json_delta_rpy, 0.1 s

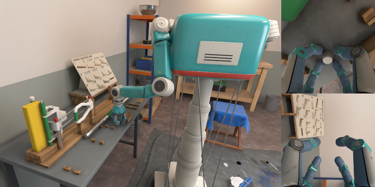R 309 124 434, 3 100 -2, 71 0 70, 42, tips 0 -28 123, 28 0 123, 0 28 123, -28 0 123. L -29 499 14, -2 0 -100, 97 -23 -2, 31, tips 0 23 123, 23 0 123, 0 -22 124, -22 0 123. Base. Camera -920 295 584, 93 7 -37, 9 -99 4

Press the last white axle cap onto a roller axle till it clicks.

{"left": {"grip": 0.17, "thumb": {"thumb_x": 0.0, "thumb_y": -2.4, "thumb_z": 0.0}, "index": {"index_x": -2.6, "index_y": 0.0, "index_z": 0.0}, "middle": {"middle_x": 0.0, "middle_y": 2.9, "middle_z": 0.0}, "ring": {"ring_x": 2.4, "ring_y": 0.0, "ring_z": 0.0}}}
